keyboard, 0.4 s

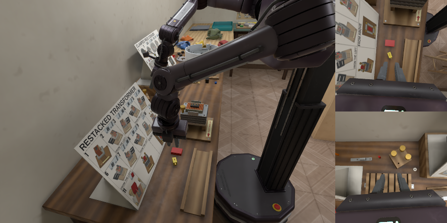R -111 462 933, -41 91 7, 17 0 99, 34. L -8 487 497, 7 96 25, 96 0 -27, 20. Base. Camera 629, -3 57 82, 100 6 0

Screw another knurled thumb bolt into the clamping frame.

R> a50 f24 w71 e5 L> w1
